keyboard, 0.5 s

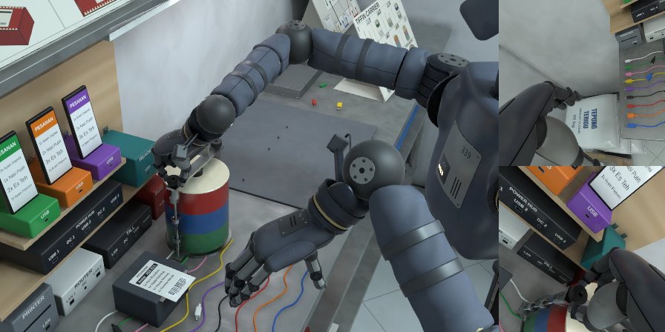R -148 747 1049, 2 99 13, -89 -4 45, 11, tips 15 29 124, 15 65 126, 7 45 63, -10 43 56, -22 42 51. L 49 599 597, 0 100 0, 100 0 9, 96, tips 15 12 123, 21 -106 124, 4 -106 125, -13 -107 122, -28 -104 102. Base. Camera 973, 1 56 83, 100 -2 0

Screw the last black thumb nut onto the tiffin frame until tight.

R> r1 e26 j4 x11 thumb -1 -10 4 index -1 13 4
